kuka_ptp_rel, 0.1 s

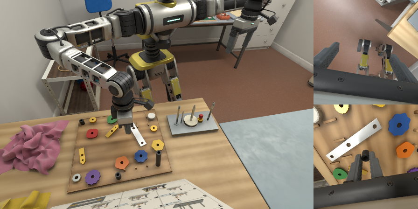R joints 96 80 -106 109 -92 81 -38, 380 -392 76, 0 0 -100, 92 -40 0, 17. L joints 111 49 -87 116 111 -101 69, 362 178 256, 0 0 -100, 0 -100 0, 110. Torso joints 355. Base. Camera 741 -510 571, -59 40 -71, 54 84 2

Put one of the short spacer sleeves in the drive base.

R: PTP_REL {A1 0.71, A2 -3.19, A3 1.64, A4 1.16, A5 1.30, A6 1.80, A7 4.23}
R: GRIP(0.0)
